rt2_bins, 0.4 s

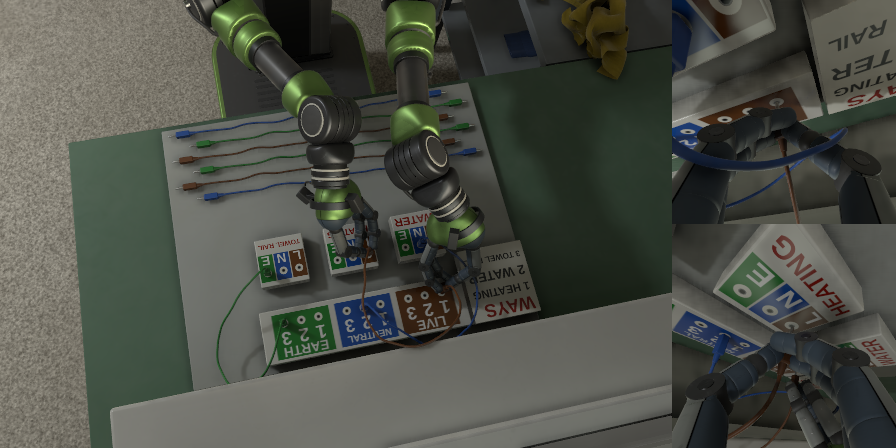R 691 15 74, 51 34 -79, -74 64 -21, 0, tips 0 -9 145, 12 -2 142, -12 10 146. L 779 142 74, 61 -9 -78, 40 89 21, 0, tips 0 6 144, 12 1 143, -12 -12 148. Base. Camera 899 -114 992, -27 9 -96, 20 98 4

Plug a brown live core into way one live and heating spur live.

0 128 128 127 128 128 128 255 128 137 121 128 122 124 128 122 123 128 128 127 128 128 128 255 128 128 128 128 128 128 128 128 128 128 128 128
